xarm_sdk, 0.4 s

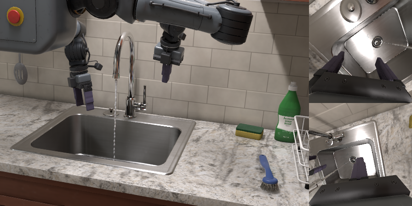R 372 -353 385, 27 12 -95, -4 -99 -13, 0. L 386 -41 241, 0 -17 -99, -70 -70 12, 94. Base. Camera -1044 -649 733, 93 22 -29, 24 -97 5
right.set_servo_cartesian([372.2, -353.3, 384.9, -172.2, -15.5, -4.3])
right.set_gripper_position(0)
left.set_servo_cartesian([386.4, -40.7, 241.4, 173.0, -7.0, -44.0])
left.set_gripper_position(850)
base.move(0.0, 0.0, 0.0)

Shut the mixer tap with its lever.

right.set_servo_cartesian([408.3, -289.4, 340.3, -172.2, -19.4, -1.6])
left.set_servo_cartesian([386.7, -41.3, 242.3, 173.0, -7.1, -44.0])
base.move(0.0, 0.1, 0.0)
